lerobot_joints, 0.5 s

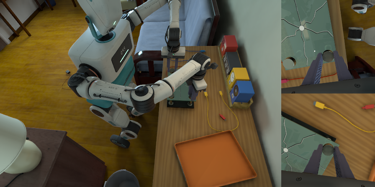R joints 97 5 -96 67 -82 88 28, 519 6 108, 0 0 -100, 55 -84 0, 31. L joints 116 43 -114 124 -77 76 -3, 362 164 109, 0 0 -100, -98 -20 0, 31. Torso joints 296. Base. Camera 524 -527 861, -31 50 -81, 92 37 -12
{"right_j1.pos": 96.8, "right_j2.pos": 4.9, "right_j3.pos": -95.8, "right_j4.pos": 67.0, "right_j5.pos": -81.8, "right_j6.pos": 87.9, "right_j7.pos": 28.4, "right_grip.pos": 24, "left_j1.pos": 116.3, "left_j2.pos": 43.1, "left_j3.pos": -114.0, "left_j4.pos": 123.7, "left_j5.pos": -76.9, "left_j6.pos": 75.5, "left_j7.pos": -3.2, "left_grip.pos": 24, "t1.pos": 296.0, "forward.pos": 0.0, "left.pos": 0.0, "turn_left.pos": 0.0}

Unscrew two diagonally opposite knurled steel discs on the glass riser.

{"right_j1.pos": 95.5, "right_j2.pos": 4.7, "right_j3.pos": -93.6, "right_j4.pos": 66.7, "right_j5.pos": -83.8, "right_j6.pos": 89.3, "right_j7.pos": -33.9, "right_grip.pos": 1, "left_j1.pos": 120.4, "left_j2.pos": 41.7, "left_j3.pos": -118.8, "left_j4.pos": 123.6, "left_j5.pos": -74.7, "left_j6.pos": 72.0, "left_j7.pos": 57.0, "left_grip.pos": 0, "t1.pos": 296.1, "forward.pos": 0.0, "left.pos": 0.0, "turn_left.pos": 0.0}
